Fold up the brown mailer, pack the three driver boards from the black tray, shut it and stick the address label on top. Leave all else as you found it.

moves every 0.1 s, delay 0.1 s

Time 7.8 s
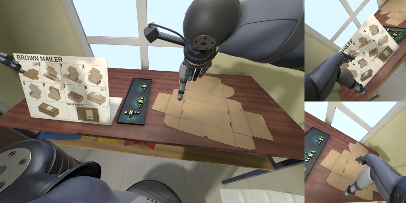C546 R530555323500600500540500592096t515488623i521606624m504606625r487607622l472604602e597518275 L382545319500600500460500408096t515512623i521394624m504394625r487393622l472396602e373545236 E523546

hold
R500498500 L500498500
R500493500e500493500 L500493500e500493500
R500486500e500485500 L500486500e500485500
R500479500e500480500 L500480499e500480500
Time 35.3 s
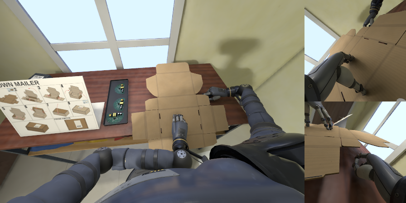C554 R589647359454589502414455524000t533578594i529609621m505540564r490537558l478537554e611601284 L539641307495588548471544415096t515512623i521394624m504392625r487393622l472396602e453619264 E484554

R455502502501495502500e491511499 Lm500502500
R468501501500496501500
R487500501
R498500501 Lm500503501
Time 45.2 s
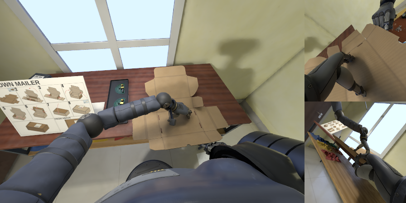C554 R575650282449574543443433548000t533578595i529605623m505540564r490537558l478537554e576603192 L544642322504600502402504483096t515515622i521394624m504396624r487393622l472396602e444594291 E484554

R499475521499500499500i500506498e512495500
R498479525499500499500 Lt500495502m501495502
R502487522498499499500i500507498
R512503506499495499500 Lt500495502
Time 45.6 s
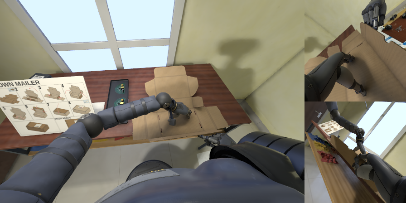C554 R574641290451577541440436548000t533578595i530604623m505540564r490537558l478537554e583602194 L544642323504600502402504483096t515513623i521394624m504395625r487393622l472396602e444594291 E484554

R524517494499492500500i498509497 Lm500495501
R533522495499491500500i497507497 Lt500495502
R537523502499490499500i497507497
R538522507499490499500 Lm500495500
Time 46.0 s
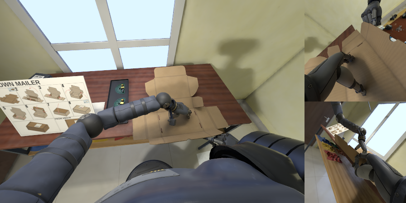C554 R586649288446578533433437540000t533578595i528613620m505540564r490537558l478537554e594604203 L543642323504600502402504483096t515513623i521394624m504395626r487393622l472396602e444594291 E484554

R539520509499490499500 Lm500494500
R541516510498490499500i500499500
R537512510498491499500i501497501
R521506506i501495502 Lt500494502
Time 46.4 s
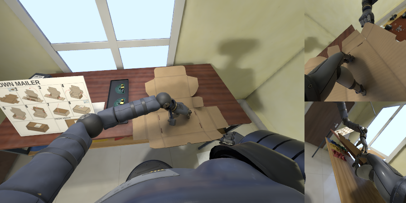C554 R602655291443578524428438530000t533578595i528614620m505540564r490537558l478537554e607605218 L543642322504600502402504483096t515513623i521394624m504395625r487393622l472396602e444594291 E484554

R507503503
Ri501497501 Lm500493500
R501501501 Lt500494502
R501498504500499500500i500499500e504496500
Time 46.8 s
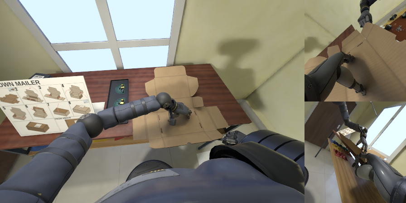C554 R604655292443579524427438530000t533578595i529610621m505540564r490537558l478537554e608605220 L543642322503600502402504483096t515512623i521394624m504394625r487393622l472396602e445594291 E484554

R501489513500497500500
R500481520499496500500
R499478523499496500500 Lm500493501
R496478524500495500500
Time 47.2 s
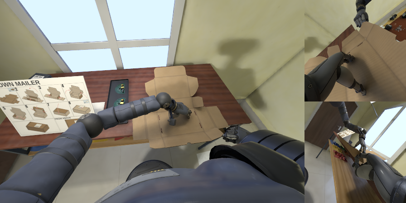C554 R603648298442579520425439526000t533578595i529609621m505540564r490537558l478537554e612603223 L543642322503600502402504483096t515512623i521394624m504394625r487393622l472396602e445594291 E484554

R490480523500492501500
R483482520500489501500i500501500 Lm499493500
R478486514500487500500
R474491507500487500500e507498511 Lm499492500
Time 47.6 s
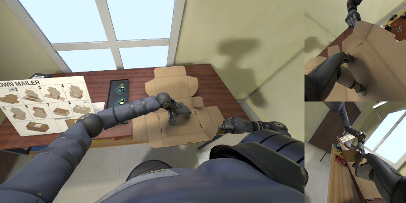C554 R596640305440579511422439514000t533578595i529608622m505540564r490537558l478537554e616602231 L543642322504600502402504483096t515512623i521394624m504394626r487393622l472396602e444594290 E484554

R472496502499488500500i500503499
R473501498499489499500i500504499 Lm499492499
R475507495500490498500
R483510495500494499500
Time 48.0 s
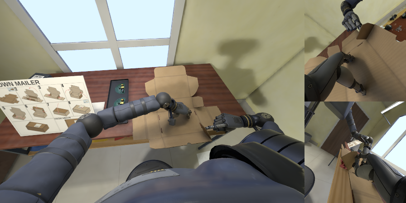C554 R585638304440580501420440502000t533578595i528611621m505540564r490537558l478537554e617602233 L543642322504600502402504483096t515512623i521394624m504394625r487393622l472396602e444594291 E484554

R506507498500503501500i501502499
R528505502500511503500i501502499
R536505502500514504500 Lm500495500
R536507500501515504500i500499500e497498489 Lt501494502
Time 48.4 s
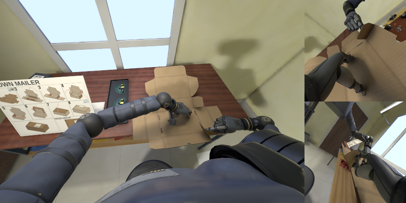C554 R591641303439578508422438509000t533578595i529613620m505540564r490537558l478537554e615603230 L543642322503600502402503483096t515512623i521394624m504392625r487393622l472396602e445594291 E484554

R535509495501515503500i500497501 Lm500496501
R534510490500515503500
R533510487500515503500
R529510489500513503500 Lm500496501
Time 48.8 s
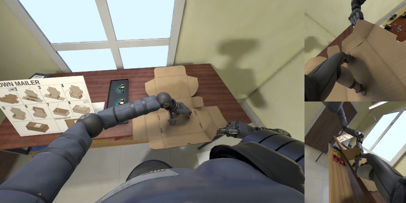C554 R605644299438575523429434526000t533578595i529611621m505540564r490537558l478537554e613603224 L543642322503600502402503483096t515512623i521394624m504392625r487393622l472396602e445594291 E484554

R516507494500507502500 Lm500497501
R505503500
hold
Lm500498500
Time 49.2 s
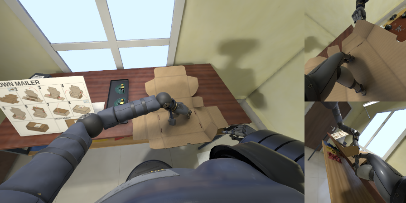C554 R609646297439574528432433530000t533578595i529610621m505540564r490537558l478537554e612603223 L543642322503600502402504483096t515513623i521394624m504392625r487393622l472396602e444594291 E484554

hold
Lt500493502
R501501503
Lm500499501
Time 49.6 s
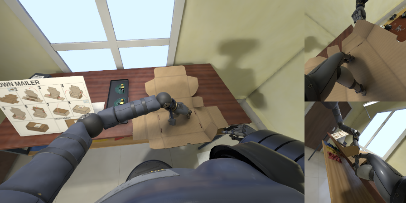C554 R609646297439574527432433530000t533578595i529610621m505540564r490537558l478537554e612603223 L543642322503600502402503483096t515513623i521394624m504392624r487393622l472396602e445594291 E484554

Lm500499502
R502501502
Lt501492502
R501502502 Lm500500502
R500516500500505501500
R498534497502512503500
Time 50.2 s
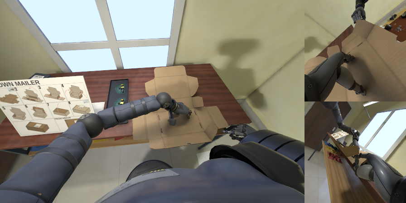C554 R609648297439574529433433532000t533578595i529610621m505540564r490537558l478537554e611604223 L544642322503600502402504483096t515513623i521394624m504392625r487393622l472396602e445594291 E484554

R495541499502514504500
R493538506502512504500e481517503 Lt501491503m500500501
R491525517501508502500e488513508 Lt501491503m500501501
R488510527e493509511
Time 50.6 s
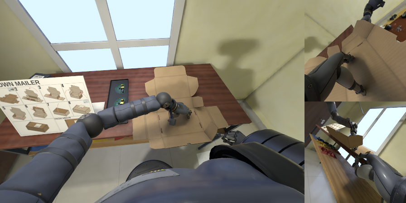C554 R606662300442569542443428540000t533578595i529610621m505540564r490537558l478537554e602612224 L543642322503600502402504483096t515513623i521394624m504393625r487393622l472396602e444594291 E484554

R491493524e499503505
R496480513500499500500e503496495
R498473507500497500500 Lt500491503m500501502
R495471509500494500500i498503499
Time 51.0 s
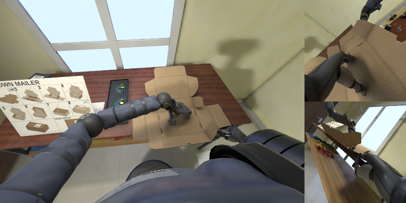C554 R602656306441570541442428539000t533578595i530607622m505540564r490537558l478537554e603611224 L543642323503600502402503483096t515513623i521394624m504393625r487393622l472396602e444594291 E484554

R491471513499490499500i498504498 Lm501502502
R487475514498486498500 Lt501491503
R483479514497485496500i499504498 Lt501490503
R480482514497484495500
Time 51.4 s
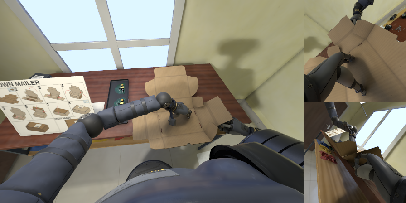C554 R596644311438573528433432529000t533578595i528607622m505540564r490537559l478537554e609608228 L543642322503600502402504483096t515513623i521394624m504393625r487393622l472396602e444594290 E484554

R477487514497484494500i500506498
R475492514498484493500i501507498
R474498513498485493500e512494522 Lm500503502
R473503511498486494500i502505498e509496522
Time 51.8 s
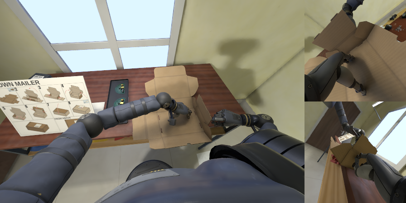C554 R586640315441580510421440513000t533578595i528610621m505540564r490538559l478537554e615605237 L543642322503600502402504483096t515513623i521394624m504393625r487393622l472396602e444594291 E484554

R481505508499491496500e504499515
Ri501504498
R512493503500498495500i501503499
R532480505500497490500
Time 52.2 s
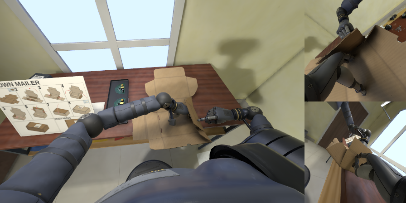C554 R583640317445583504417445506000t533578595i529613620m505540564r490538559l478537554e618603242 L544642322503600502402504483096t515513623i521394624m504393625r487393622l472396602e445594290 E484554

R543471507500496487500
R544468508500496486500i500499501 Lt500491502m500504502
R537463508499495485500
R527456509499495485500i499497501e520467514 Lt500491502
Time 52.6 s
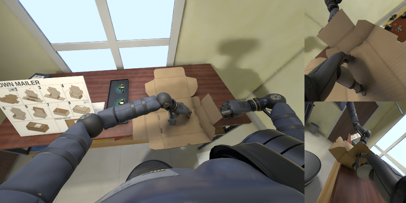C554 R601625319463593502407463500000t533578595i529613621m505540564r490538559l478537554e627591247 L544642322503600502402504483096t515513623i521394624m504393625r487393622l472396602e444594291 E484554

R518450510499495485500e518468515
R511449510499495486500e514471517 L497516499
R493459509500496488500e509479514 L492502495499498502500m501504502
R472474506500497490500 L485483488500495499500t501490503e475496500
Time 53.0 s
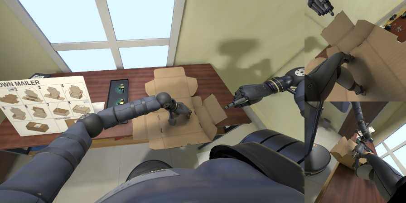C554 R605604322484599500402484494000t533578595i529610621m505540564r490538559l478537554e633579253 L542642321503600502402503482096t513509623i521394624m504392626r487393622l472396602e442594290 E484554

R455487501500498492500 L472473487501494495500m501505501
R446494497500499494500 L456474490502494493500t501504500m500499499
R444498496501499496500 L447482492502494493500t500507498m499497498
R444500497501499497500e503485515 L446487494501494493500t500507498
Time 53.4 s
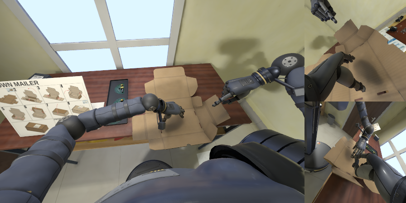C554 R584600322495600500401495491000t533578595i529610621m505540564r490538559l478537554e634576257 L526631316512599506404513473096t515509624i521394624m504395626r487393622l472396602e421594285 E484554

R445502498500499497500 L448488496501494494500
R446502498500499496500 L448488496502495494500
R462501499 L446490498502495494500
R484501499501500500500 L446492503502494493500
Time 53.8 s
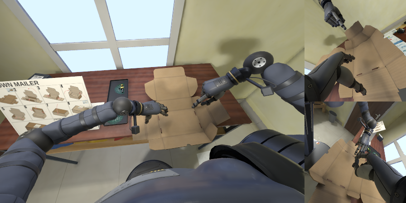C554 R563601321501600499401501489000t533578595i529610621m505540564r490538559l478537554e635565267 L502626315521597510409523466096t515512623i521394624m504394625r487393622l472396602e398592270 E484554

L448496510502494493500
R501500500 L451499518502494494500
L452502523502494494500
L453504525502495494500
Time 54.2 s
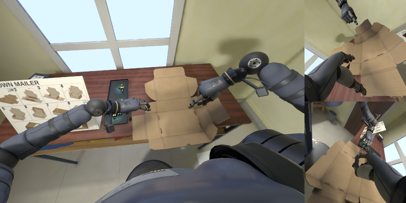C554 R562601321500600500401500490000t533578595i529610621m505540564r490538559l478537554e635565267 L480625322530594516415534459096t515512623i521394624m504394625r487393622l472396602e383587256 E484554

L466503518501496495500
L486501507
hold
L502500500
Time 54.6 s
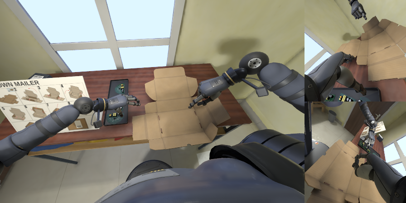C554 R562601321500600500401500490000t533578595i529610621m505540564r490538559l478537554e635565267 L472625327533593518418538456096t515512623i521394624m504394625r487393622l472396602e381586252 E484554

hold
hold
hold
R499499498
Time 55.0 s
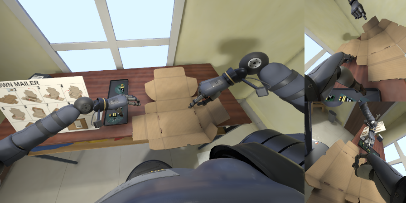C554 R562601321500600500401500490000t533578595i529610621m505540564r490538559l478537554e635565267 L472625327533593518418538456096t515512623i521394624m504394625r487393622l472396602e381586252 E484554

R499499498
hold
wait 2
Rt500493508i499499501m500499504r500500501
Rt497473523i496498502m500500522r500495511l501498503
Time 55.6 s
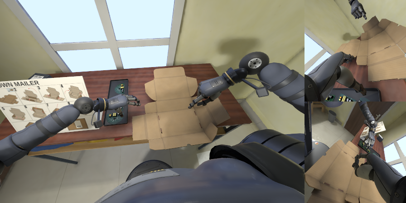C554 R561601320500600500401500490000t533578595i529610621m505540564r490538559l478537554e635565267 L472625327533593518418538456096t515512623i521394624m504394625r487393622l472396602e381586252 E484554

Rt490439531i494497502m499526552r499509546l501498527
Rt486430521i494496502m499559553r496546561l498521550
Rt486440504m499557533r498571545l493561544
Rt491465496m500535508r499558515l492563520
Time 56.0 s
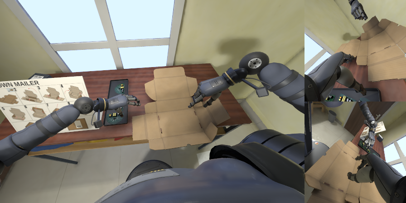C554 R561601320500600500401500490066t522512628i522607624m504579624r488563618l477545598e635565267 L472625327533593518418538456096t515512623i521394624m504394625r487393622l472396602e381586252 E484554

Rm500518500l497543496
Rr500509498l500513495
Rl501507496
Rl500504498
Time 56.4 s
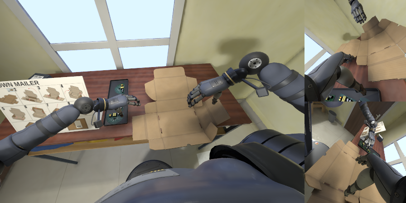C554 R561601320500600500401500490096t515488623i521606624m504606626r488606622l472600604e635565267 L472625327533593518418538456096t515512623i521394624m504394625r487393622l472396602e381586252 E484554

hold
Lt510493502i500495498m500498500
Lt542467499i502485493m500488498r499495498l499499499
Lt559437483i504471481m500475494r498486495l496494496
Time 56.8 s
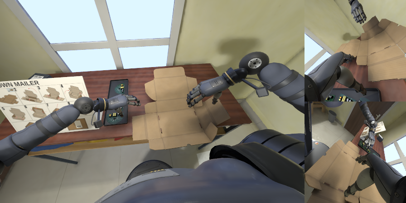C554 R561601320500600500401500490096t515488623i521606624m504606626r488607622l472604602e635565267 L472625327533593518418538456096t523508625i521391623m504392625r487393621l472396602e381586252 E484554

Lt543416462i505472479m501463483r497473485l492487490
Lt498417454i504477479m501469481r496471481l491485487
Li502489488l493488488
Lt485481489i501497496m500493493l496493492
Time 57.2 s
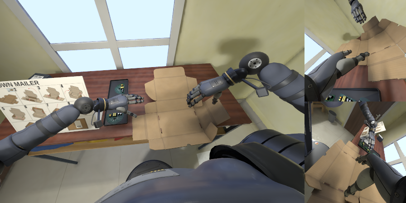C554 R561601320500600500401500490096t515488623i521606624m504606626r488607622l472604602e635565267 L472625327533593518418538456039t572410581i526360601m504351607r483362604l464384593e381586252 E484554

Lt494497500m500502502r500498498l497496495
Lt495506508i502507507m500534520r501516512l499500500
Lt488512514i502516512m500589512r504570518l504533515
Lt480517515i502524515m501602466r507600483l513573500
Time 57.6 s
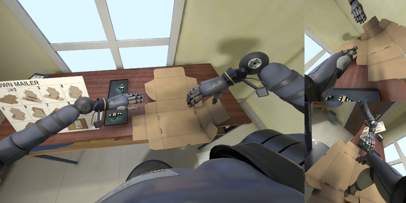C554 R561601320500600500401500490096t515488623i521606624m504606626r488607622l472604602e635565267 L472625327533593518418538456019t557403582i528365607m504373620r483370610l461383592e381586252 E484554

Lt479514509i501516509m501566439r506578448l515575466
Lt485509503i500510505r503530444l505542451
Lt493503498i500506503m500501483l505509468
Lt498503501m500500495l504499491
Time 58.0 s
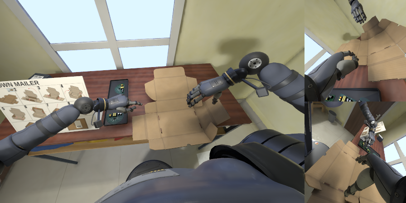C554 R561601320500600500401500490096t515488623i521606624m504606626r488607622l472604602e635565267 L472625327533593518418538456000t534420594i529387620m505460566r490463564l476464561e381586252 E484554

Lm500500498r500500497l501499496
Lt500502501
Lt500501500l500500498
Ll501500499
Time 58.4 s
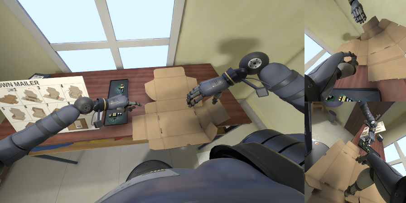C554 R561601320500600500401500490096t515488623i521606624m504606626r488607622l472604602e635565267 L472625327533593518418538456000t533422594i529390621m505460564r490463559l478463555e381586252 E484554

hold
Ll500499500
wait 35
Re499505500
Re497512501
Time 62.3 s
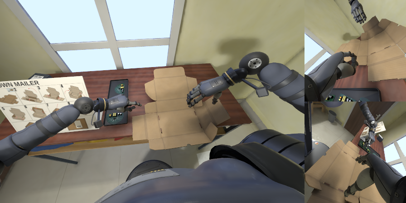C554 R561601320500600500401500490096t515488623i521606624m504606626r488607622l472604602e635566267 L472625327533593518418538456000t533422594i529390621m505460564r490463559l478462554e381586252 E484554

Re496518501
Re495520501
R500500499e493522502
Re491523503
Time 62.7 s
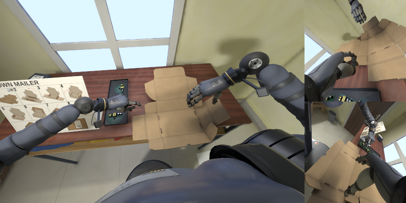C554 R561601320500600500401500490096t515488623i521606624m504607626r488607622l472604602e633574268 L472625327533593518418538456000t533422594i529390621m505460564r490463559l478462554e381586252 E484554

Re491521503
hold
hold
R500500500
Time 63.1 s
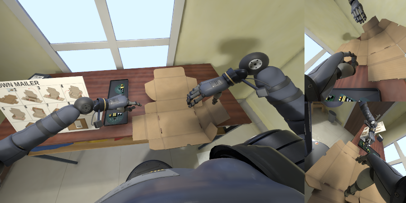C554 R561601320500600500401500490096t515488623i521606624m504607626r488607622l472604602e630580268 L472626327533593518418538456000t533422594i529390621m505460564r490463559l478462554e381586252 E484554

hold
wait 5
R491517499 L500511506501498502500
R483535498 L500521512502495505500
R481542498 L500525514502494506500
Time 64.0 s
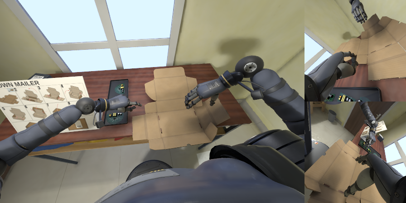C554 R558608320500600500401500490096t515488623i521606624m504607626r488607622l472604602e630581268 L472630330529594520419535454000t533422594i529390621m505460564r490463559l478462554e383588254 E484554

R481542498 L501524514502494505500
R483542498 L501525513501494505500
R485542498 L501524512502494505500
R491543499 L503524509503493502500
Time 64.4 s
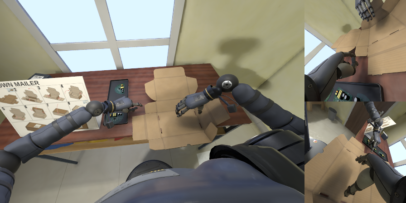C554 R550627319500600500401500489096t515488623i521606624m504607626r488607622l472604602e627587268 L472641336520595524420530448000t533422594i529390621m505460564r490463559l478462554e387593256 E484554

R496543500 L505523506503493497500
R498534499 L506516502503494494500
R499524499 L506509499504495492500
R500518500 L507507499505495491500
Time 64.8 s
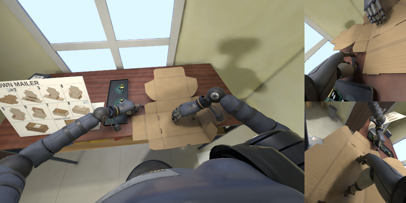C554 R549642319499600500401499489096t515488623i521606624m505606625r488607622l472604602e624593265 L475648337525592530428539442000t533422594i529390621m505460564r490463559l478462554e391601252 E484554

R501516499 L509506499504496491500
R502516499m498501501 L515504497502498491500
Rm498501502 L518500496501500491500
L516493490499506495500
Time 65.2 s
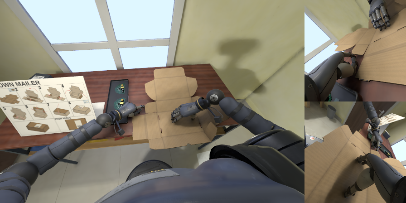C554 R549643320497600501401497490096t515485622i521606624m505604623r488607622l472604602e625594265 L480649337536586536437551441000t533422594i524395623m505460564r490463559l478462554e394605250 E484554

R503515500t500503501m498503503 L513487484498513501500i503496499
Rt500504501m498504503 L513485483497516504500i508496498
Rt500505502m498504503 L510484489497515504500i505496498
Rm498504502 L513484495498515502500i504497498e498475525
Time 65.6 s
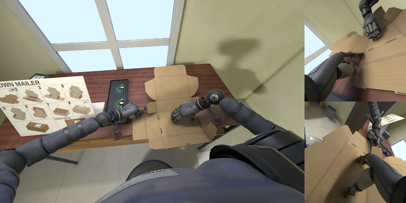C554 R548643320496600502401497489096t515486622i521606624m505605624r488607622l472604602e624594265 L485643329541588526426548453000t533422594i529391621m505460564r490463559l478462554e387590261 E484554

Rm497504502 L518485502500515501500i503497499e509497516
Rt500504501 L525488507501512498500e516509513
Rt500505501 L528493510501507497500i501498499e519512514
Rm497505502 L528500512501501497500i500498499e519511513
